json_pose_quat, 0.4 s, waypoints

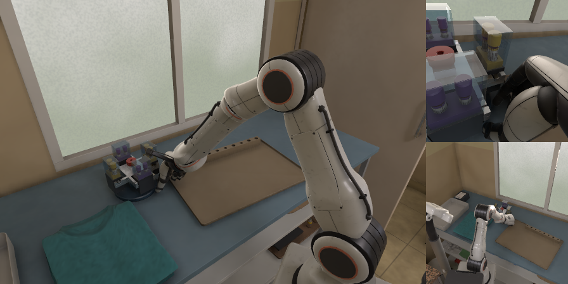R 700 -145 22, 38 22 -90, 50 -86 0, 19, tips 21 38 177, 23 95 178, 8 61 105, -15 57 94, -30 55 85. Base. Camera 121 467 709, 42 -74 -52, -87 -50 1
{"arm": {"position": [0.700, -0.145, 0.022], "rotation": [0.060, -0.941, -0.254, -0.217], "gripper": 0.019, "thumb": [0.021, 0.038, 0.177], "index": [0.023, 0.095, 0.178], "middle": [0.008, 0.061, 0.105], "ring": [-0.015, 0.057, 0.094], "little": [-0.030, 0.055, 0.085]}, "base": [0.000, 0.000, 0.000]}

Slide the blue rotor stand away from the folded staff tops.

{"arm": {"position": [0.708, -0.140, 0.021], "rotation": [0.059, -0.941, -0.255, -0.214], "gripper": 0.020, "thumb": [0.021, 0.037, 0.176], "index": [0.022, 0.095, 0.177], "middle": [0.009, 0.061, 0.105], "ring": [-0.014, 0.057, 0.093]}}
